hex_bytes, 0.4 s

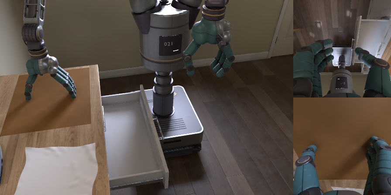R -533 895 1151, 0 100 0, 98 0 18, 202, tips 0 -119 232, 37 117 235, 0 117 234, -37 117 234. L 242 649 988, 0 100 0, -98 0 -19, 87, tips 0 67 232, 37 -49 235, 0 -49 235, -37 -49 235. Camera 1831, -1 63 78, 100 2 0

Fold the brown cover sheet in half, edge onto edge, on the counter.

7E286F8038008008000008007F07FE800800800800800800800800800800800800800800800ACF800753801800800801800800801800800801
